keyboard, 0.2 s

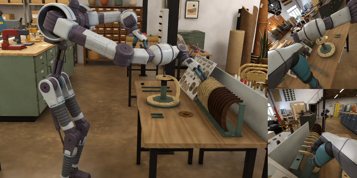R 469 439 1736, 58 81 -9, -3 -9 -100, 14, tips 21 41 154, 33 75 154, 9 75 155. L 54 316 2000, 0 100 1, -83 -1 55, 86, tips 21 14 152, 22 -130 153, 9 -54 93. Base. Camera 1437, 1 29 96, 100 -2 0

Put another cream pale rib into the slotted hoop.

L> x1
